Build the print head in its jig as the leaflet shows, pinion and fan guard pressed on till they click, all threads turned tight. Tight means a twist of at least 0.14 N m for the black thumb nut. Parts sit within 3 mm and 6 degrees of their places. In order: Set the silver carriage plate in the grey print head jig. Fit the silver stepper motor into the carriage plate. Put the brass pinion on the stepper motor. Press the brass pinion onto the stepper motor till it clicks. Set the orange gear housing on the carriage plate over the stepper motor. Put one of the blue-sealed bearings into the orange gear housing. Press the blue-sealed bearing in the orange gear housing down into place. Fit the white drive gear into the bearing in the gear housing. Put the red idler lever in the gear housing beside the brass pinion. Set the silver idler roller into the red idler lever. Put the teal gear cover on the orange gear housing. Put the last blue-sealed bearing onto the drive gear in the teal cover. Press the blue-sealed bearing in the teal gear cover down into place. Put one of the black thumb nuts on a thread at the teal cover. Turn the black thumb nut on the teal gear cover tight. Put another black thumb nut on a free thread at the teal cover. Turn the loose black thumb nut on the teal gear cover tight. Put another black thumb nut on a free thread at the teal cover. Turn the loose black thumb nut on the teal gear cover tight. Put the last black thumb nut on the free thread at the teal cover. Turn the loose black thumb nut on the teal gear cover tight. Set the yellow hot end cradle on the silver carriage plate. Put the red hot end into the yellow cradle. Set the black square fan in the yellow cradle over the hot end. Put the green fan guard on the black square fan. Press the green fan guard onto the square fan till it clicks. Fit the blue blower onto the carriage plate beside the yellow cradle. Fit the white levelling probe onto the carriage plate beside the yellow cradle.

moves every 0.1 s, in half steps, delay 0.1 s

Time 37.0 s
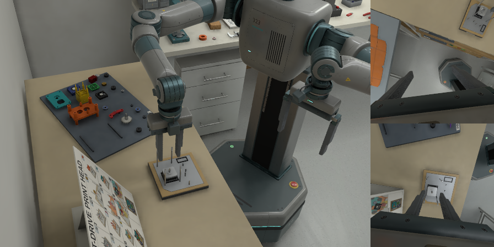C541 R494735478500600500593500536048e472664559 L593702465500600500425500567128e674655456

R421498639500488500500
R413498651501488498500
R413498656501486498500e416496648
R413500655501486498500
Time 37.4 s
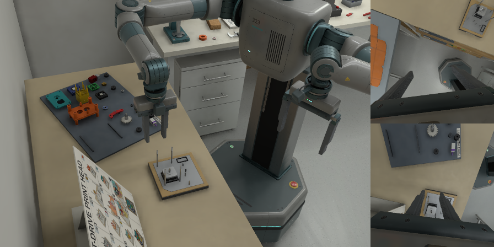C541 R481735501500600500591500542048e456663578 L593702466500600500425500567128e674655456

R413500655501486498500
R412500657503486499500
R409500658503486499500
R409500658502486501500e470502662
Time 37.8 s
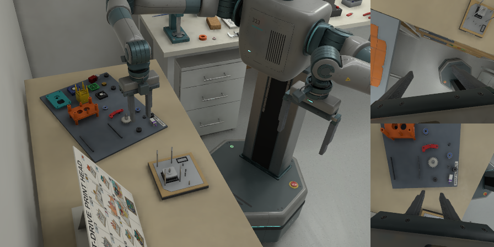C541 R466735526500600500587500550048e444663605 L593702465500600500425500567128e674655456

R410500656502486501500
R413498655502488501500
R413498655503488499500
R413502655503486499500
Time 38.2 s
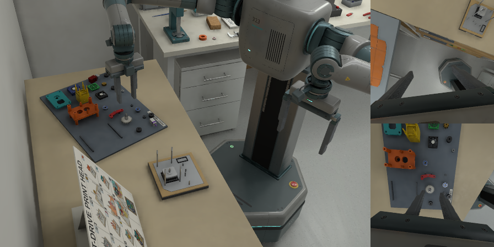C541 R451735552500600500583501556048e440664634 L593702466500600500425500567128e674655456

R413510655503486499500
R413528655500486500500
R412548653500488500500e535522633
R417562649502488501500
